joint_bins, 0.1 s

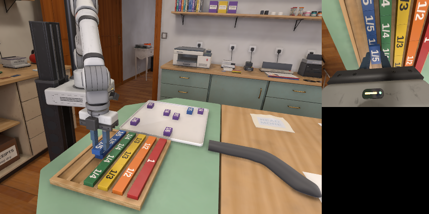R joints 64 47 84 0 50 39, 333 -557 927, 0 1 -100, 97 -23 0, 29. Torso joints 544. Base. Camera 547 -1098 1295, -4 93 -37, 100 6 6

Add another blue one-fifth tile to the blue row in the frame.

130 132 121 128 131 126 44 128 128 128 128
